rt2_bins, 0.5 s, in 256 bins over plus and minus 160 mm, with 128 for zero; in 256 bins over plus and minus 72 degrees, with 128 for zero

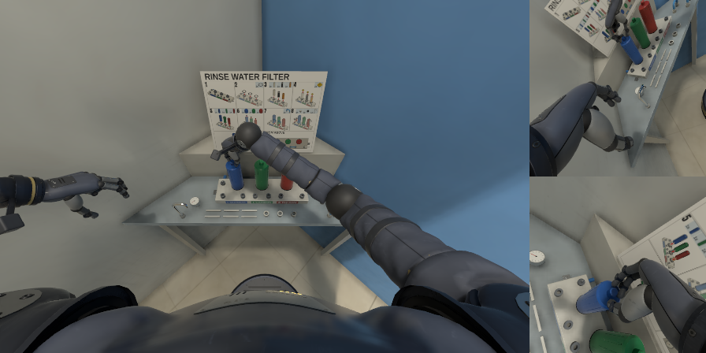R 568 121 205, 0 0 -100, 77 64 0, 16, tips 16 29 123, 23 69 126, 6 50 117, -10 42 58, -22 40 52. L 347 442 283, 1 0 -100, -79 62 0, 68, tips 15 -5 124, 24 -89 126, 6 -88 125, -10 -40 66, -22 -39 60. Base. Head 0 55. Camera 122 -1 737, 57 0 -82, 0 -100 0

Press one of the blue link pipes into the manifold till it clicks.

0 128 128 128 128 128 128 178 127 129 128 128 127 128 127 129 130 128 127 133 128 128 132 128 128 128 128 128 128 74 128 128 128 128 128 128 128 128 128 128 128 128 128 128 128 128 128 128 128 128
